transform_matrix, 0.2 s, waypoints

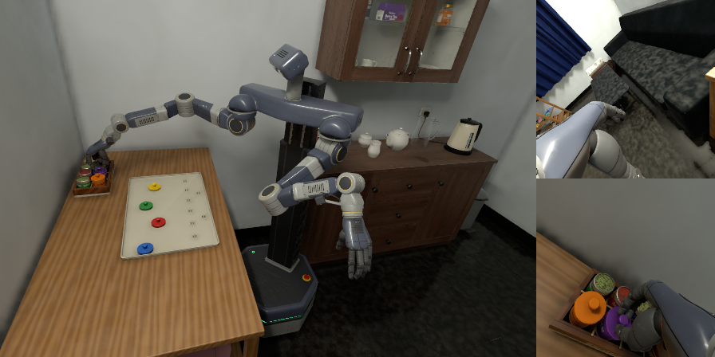R 453 -725 89, 0 0 -100, 69 -73 0, 13, tips 15 31 124, 24 58 125, 7 59 124, -10 43 56, -22 42 51. L 421 415 146, 0 -1 -100, -77 -64 0, 96, tips 15 12 123, 21 -106 124, 4 -106 125, -13 -107 122, -28 -104 102. Base. Camera 1164 497 817, -77 -39 -50, -50 86 9
right matrix: 0.727 0.687 0.001 0.453 0.687 -0.727 -0.005 -0.725 -0.002 0.004 -1.000 0.089; gripper: 0.013; thumb: 0.015 0.031 0.124; index: 0.024 0.058 0.125; middle: 0.007 0.059 0.124; ring: -0.010 0.043 0.056; little: -0.022 0.042 0.051
left matrix: 0.643 -0.766 -0.001 0.421 -0.766 -0.643 -0.006 0.415 0.004 0.004 -1.000 0.146; gripper: 0.096; thumb: 0.015 0.012 0.123; index: 0.021 -0.106 0.124; middle: 0.004 -0.106 0.125; ring: -0.013 -0.107 0.122; little: -0.028 -0.104 0.102
base: 0.000 0.000 0.000

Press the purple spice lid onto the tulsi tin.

right matrix: 0.726 0.687 0.000 0.453 0.687 -0.726 -0.003 -0.725 -0.002 0.002 -1.000 0.093; gripper: 0.019; thumb: 0.015 0.027 0.124; index: 0.024 0.062 0.125; middle: 0.007 0.064 0.124; little: -0.021 0.042 0.051
left matrix: 0.643 -0.766 -0.001 0.421 -0.766 -0.643 -0.006 0.415 0.004 0.005 -1.000 0.146
